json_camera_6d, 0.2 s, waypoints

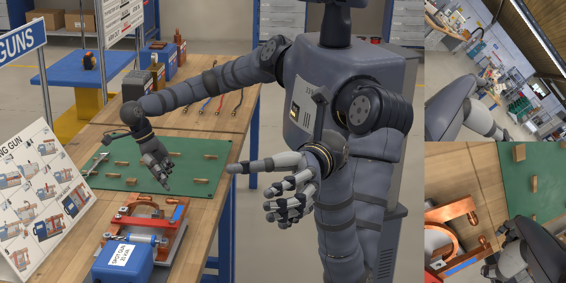R -138 119 1650, 53 77 -36, 3 41 91, 43, tips 15 7 125, 15 87 126, 7 43 74, -10 41 66, -21 39 59. L 55 56 781, -92 13 -37, -40 -27 88, 96, tips 15 12 123, 21 -106 124, 4 -106 125, -13 -107 122, -28 -104 102. Base. Camera 872, -1 -91 -41
{"right": {"position": [-0.138, 0.119, 1.650], "rotation": [-0.850, 0.491, -0.192, 0.030, 0.408, 0.912], "gripper": 0.043, "thumb": [0.015, 0.007, 0.125], "index": [0.015, 0.087, 0.126], "middle": [0.007, 0.043, 0.074], "ring": [-0.010, 0.041, 0.066], "little": [-0.021, 0.039, 0.059]}, "left": {"position": [0.055, 0.056, 0.781], "rotation": [-0.017, -0.953, -0.303, -0.397, -0.272, 0.876], "gripper": 0.096, "thumb": [0.015, 0.012, 0.123], "index": [0.021, -0.106, 0.124], "middle": [0.004, -0.106, 0.125], "ring": [-0.013, -0.107, 0.122], "little": [-0.028, -0.104, 0.102]}, "base": [0.000, 0.000, 0.000]}

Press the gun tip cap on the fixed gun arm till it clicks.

{"right": {"position": [-0.135, 0.113, 1.645], "rotation": [-0.891, 0.371, -0.263, -0.102, 0.401, 0.910], "gripper": 0.059, "thumb": [0.015, -0.004, 0.125], "index": [0.015, 0.097, 0.125], "middle": [0.007, 0.043, 0.074], "ring": [-0.010, 0.041, 0.066], "little": [-0.021, 0.039, 0.059]}, "left": {"position": [0.055, 0.056, 0.781], "rotation": [-0.017, -0.953, -0.303, -0.397, -0.272, 0.876], "gripper": 0.096, "thumb": [0.015, 0.012, 0.123], "index": [0.021, -0.106, 0.124], "middle": [0.004, -0.106, 0.125], "ring": [-0.013, -0.107, 0.122], "little": [-0.028, -0.104, 0.102]}, "base": [0.000, 0.000, 0.000]}
